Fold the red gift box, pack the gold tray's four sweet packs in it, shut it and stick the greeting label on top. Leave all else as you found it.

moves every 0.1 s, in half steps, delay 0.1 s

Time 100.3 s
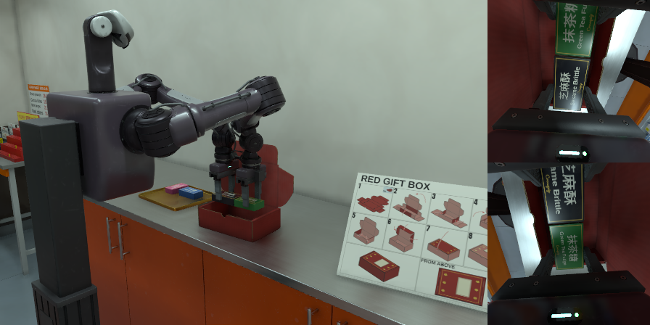C514 R503630628500600500563500578056e511531560 L479630647500600500437500423058e411532663

hold
hold
hold
L497498500
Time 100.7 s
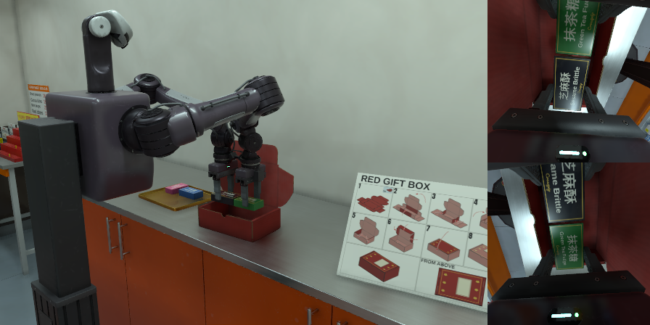C514 R503630628500600500563500578056e511531560 L479630648500600500437500422058e411532664

R497498500 L497498500
L497498500
hold
hold
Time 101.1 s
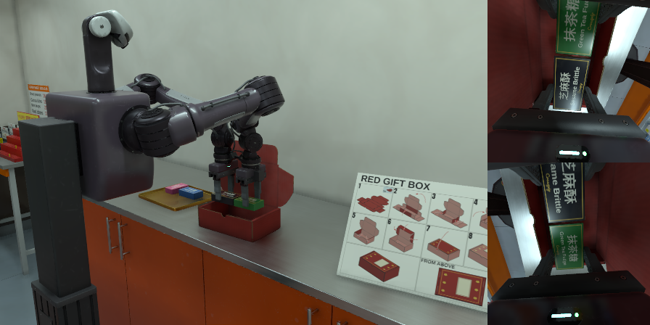C514 R503630628500600500563500578056e510531560 L479630648500600500437500422058e411532664

hold
R495538496 L497538498
R494578495 L495578496
R494594495 L495594496
R497584498e497544520 L497584498
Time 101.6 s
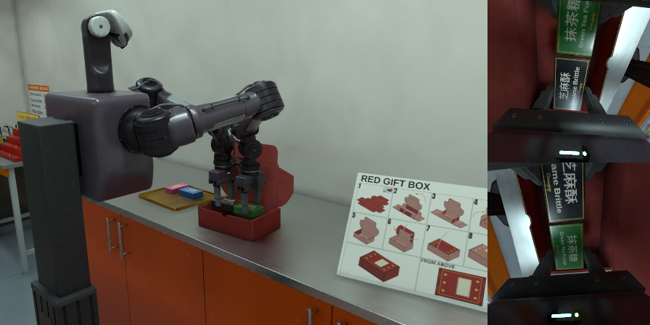C514 R503638628500600500563500578056e511536562 L478639647500600500437500422058e412538664

R496558495 L495558496
R495528496 L494528498
L496506499
hold
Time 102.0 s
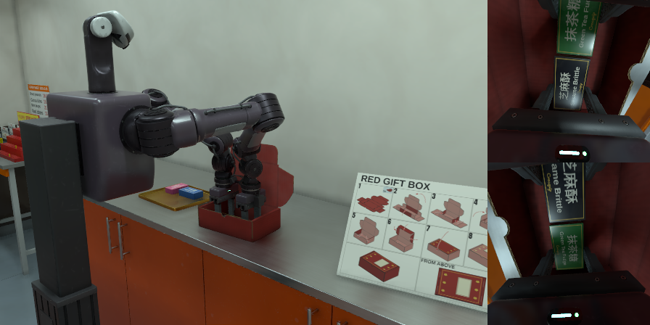C514 R503652627500600500563500578056e511543564 L478652647500600500437500422058e414546663

R498498499
hold
R498500499500500500518 L498498499500502500516
hold
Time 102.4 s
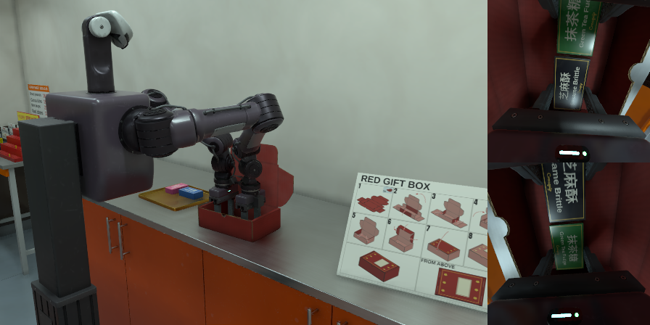C514 R503652627500600500563500578056e511543564 L478652647500600500437500422058e415546663

L497498498500500500500
hold
hold
hold
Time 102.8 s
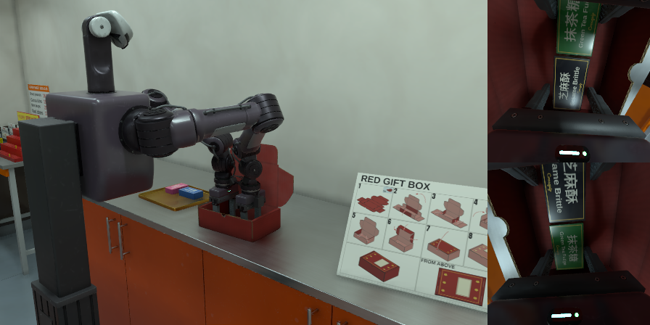C514 R503652627500600500563500578068e511543564 L478652647500600500437500423074e415546663

R497498500
hold
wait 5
R496496499
hold
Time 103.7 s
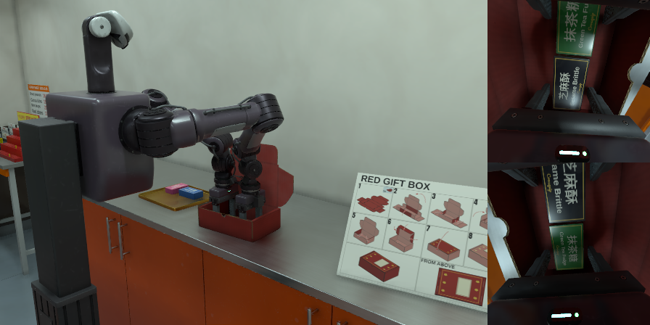C514 R503652627500600500563500578074e510543564 L478652647500600500437500423074e415546663

hold
hold
R498460499 L497460500e497472500
R498422499 L497422500
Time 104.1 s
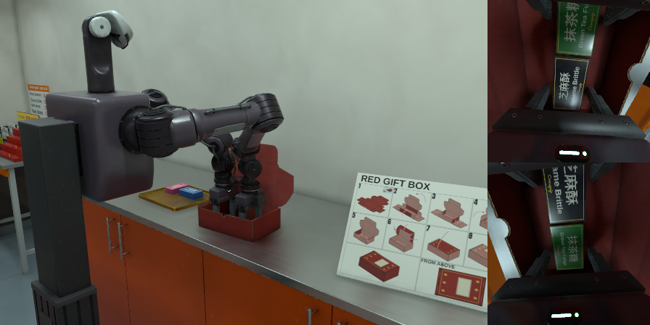C514 R502651627500600500563500578074e510543564 L478652647500600500437500423074e415546663

R498404499 L497406498
R494412495500502500500 L490414497500496500500
R481428488500510500500 L462440513500474500500
R466448479497518500500e499472484 L429470526499452502500
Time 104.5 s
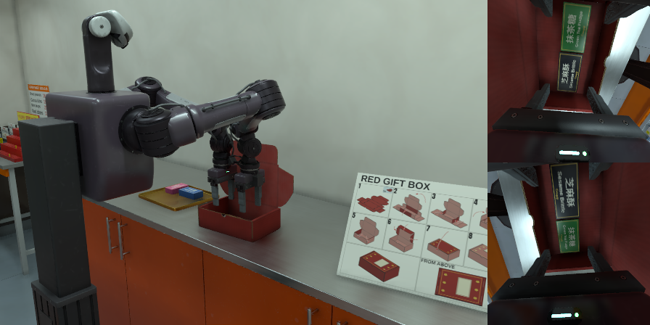C514 R502632627500600501564499577074e511533560 L477633647501600500440501420074e411535664

R459456478497522500500 L413484534499440502500e425496548
R456456478500522500500 L410484534500438500500e421496543
R457458474500522500500 L410484531500438500500e420488534
R461460475500520500500e497478490 L419484526500444500500e426482523
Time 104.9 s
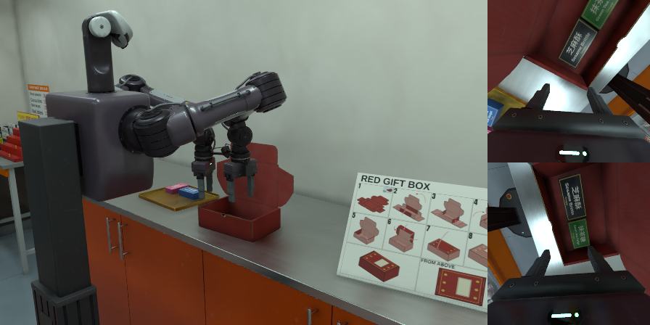C514 R493622622500600500576500565074e512528555 L459629655500600500480500402074e395533674

R478476483500512500500e494482498 L451490515500466500500e457488512
hold
R501500498 L500500500499498502500
hold
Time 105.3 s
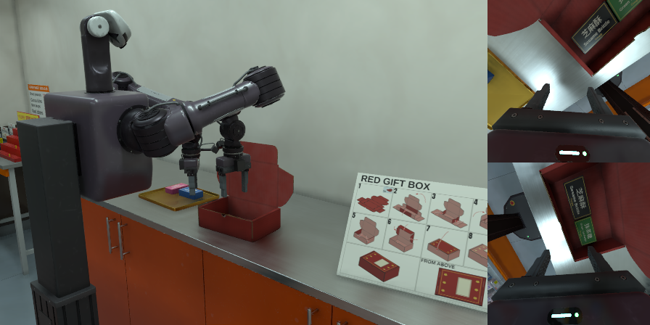C514 R489618619500600500580499559074e511524553 L450627658501600500502500400074e384531678

hold
hold
L495498496
R495498496 L495498496
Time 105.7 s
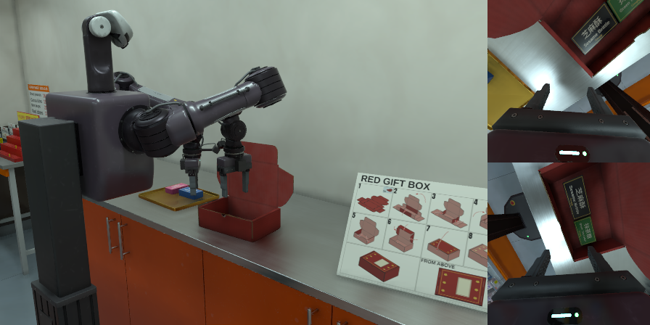C514 R489618620500600500580500559074e511524553 L450627658500600500502500400074e384531678

hold
hold
hold
B501503501
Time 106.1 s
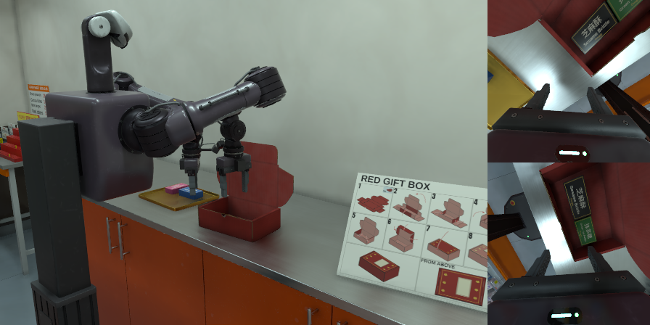C514 R489618619500600500580500559074e511524553 L450627658500600500502500400074e384531678

B503511505
B507523512
L493500505500500500500 B511535518
B514545523
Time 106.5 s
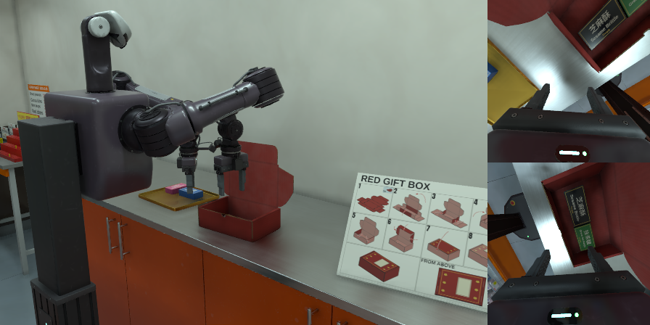C514 R485618626500600501579500561074e509524559 L445627664500600500504500400074e379531682

B515552526
B516556529
B517557529
R500496492500502500500 B516556528
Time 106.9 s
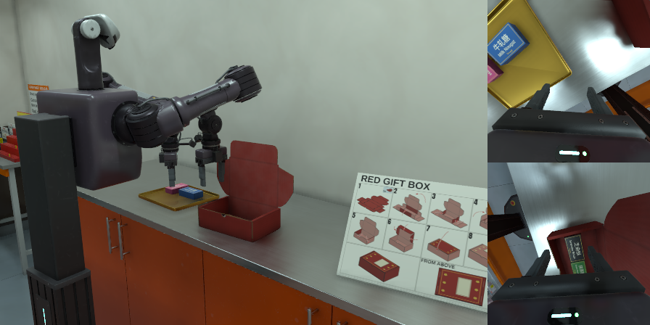C514 R465618657500600500574500568074e497524588 L422627691500600500512500401074e358531700

B515552527
B513546524
B511537519
R503500495 B508527514
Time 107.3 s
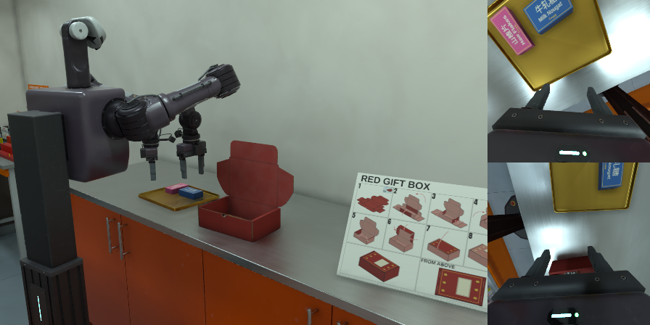C514 R445618682500600500569500573074e482524617 L400627712500600500520500402074e334530718

B505515508
hold
hold
hold
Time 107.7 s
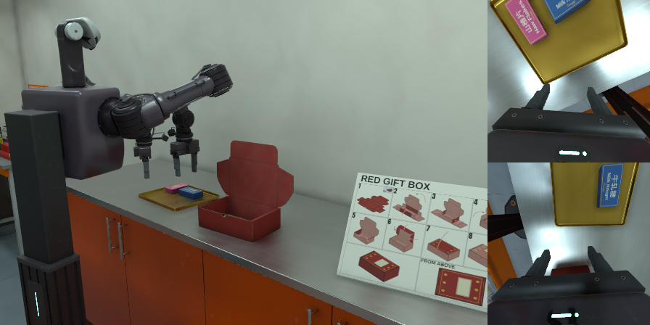C514 R440618688500600500567500574074e476524626 L394627717500600500522500402074e326530723

hold
hold
hold
hold
